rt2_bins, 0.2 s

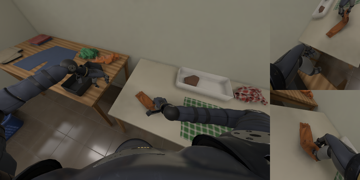R 369 -193 867, 6 -2 -100, 100 -2 6, 2, tips 17 46 121, 22 64 126, 3 62 125, -13 57 122, -28 58 110. L 543 160 976, 0 0 -100, -45 89 0, 50, tips 15 -14 125, 21 -79 125, 4 -79 125, -13 -80 122, -27 -82 109. Base. Head -8 55. Camera 121 -10 1467, 57 -8 -82, -14 -99 0

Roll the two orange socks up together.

0 133 129 130 130 149 138 255 128 128 128 128 128 128 128 128 128 128 128 128 128 128 128 128 128 128 128 128 128 122 128 128 128 128 128 128 128 128 128 128 128 128 128 128 128 128 128 128 128 128
